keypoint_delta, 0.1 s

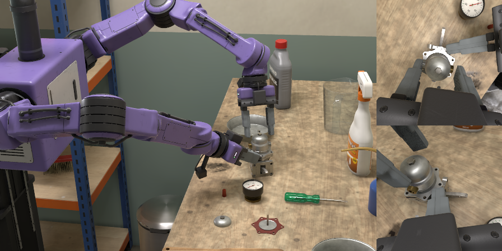R 142 813 1491, 73 53 43, 50 0 -86, 0. L 161 759 1538, 5 94 -33, -99 0 -15, 55. Camera 878, -2 43 90, 100 4 0

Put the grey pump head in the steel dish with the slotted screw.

R502507499495504503500504496 L502501499472500496526500504
